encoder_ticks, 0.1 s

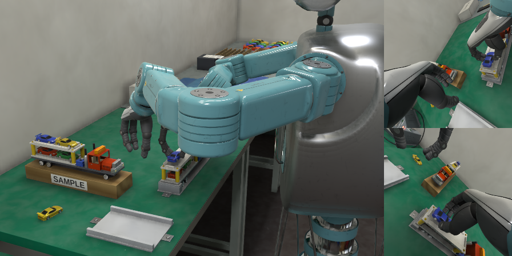R joints 83 -3 -88 101 37 -102 96, 438 95 102, 0 0 -100, 100 0 0, 22, tips 15 28 124, 23 65 125, 6 64 125. L joints 105 72 -96 125 74 -55 29, 471 246 169, 0 0 -100, -87 50 0, 36, tips 15 -21 124, 24 -72 126, 7 -72 125. Torso joints 264. Base. Camera 7 1089 589, 33 -87 -36, -93 -36 1
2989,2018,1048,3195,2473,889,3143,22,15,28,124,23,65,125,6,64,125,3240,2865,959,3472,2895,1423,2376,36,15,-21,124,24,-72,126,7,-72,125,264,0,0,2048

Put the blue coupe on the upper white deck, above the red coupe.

2989,2018,1042,3191,2470,894,3136,7,16,40,121,23,60,124,6,58,123,3240,2865,959,3473,2894,1423,2376,36,15,-21,124,24,-72,125,7,-72,125,264,0,0,2048
